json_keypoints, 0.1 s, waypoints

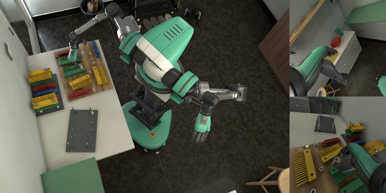R 225 -524 129, -10 33 -94, 96 28 0, 4, tips 15 33 124, 15 61 126, 7 44 64, -10 42 57, -22 42 52. L 198 401 482, 1 0 -100, -87 -50 -1, 96, tips 15 12 123, 21 -106 124, 4 -106 125, -13 -107 122, -28 -104 102. Base. Camera 727 388 1766, -35 -22 -91, -65 75 7
{"right": {"points": [237.4, -564.2, 241.2, 213.7, -527.6, 128.7, 237.1, -520.9, 128.6], "thumb": [14.5, 32.8, 124.1], "index": [15.4, 60.6, 125.6], "middle": [6.8, 43.8, 64.2], "ring": [-9.5, 41.5, 57.1], "little": [-21.7, 41.7, 51.6]}, "left": {"points": [196.7, 401.1, 601.9, 147.3, 372.1, 481.5, 248.1, 429.6, 482.3], "thumb": [15.1, 12.0, 123.1], "index": [21.1, -105.7, 124.2], "middle": [4.0, -106.2, 125.3], "ring": [-12.5, -106.9, 121.5], "little": [-28.1, -104.4, 102.2]}, "base": [0.0, 0.0, 0.000]}

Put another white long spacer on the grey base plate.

{"right": {"points": [302.5, -515.1, 259.1, 278.0, -479.9, 146.6, 296.7, -472.6, 146.5], "thumb": [15.8, 44.1, 121.1], "index": [17.2, 49.2, 122.1], "middle": [6.8, 44.8, 62.4], "ring": [-10.5, 42.5, 56.2], "little": [-21.3, 41.0, 52.4]}, "left": {"points": [196.6, 401.3, 601.3, 147.3, 372.3, 481.0, 248.1, 429.8, 481.7]}, "base": [0.1, 0.3, 0.000]}
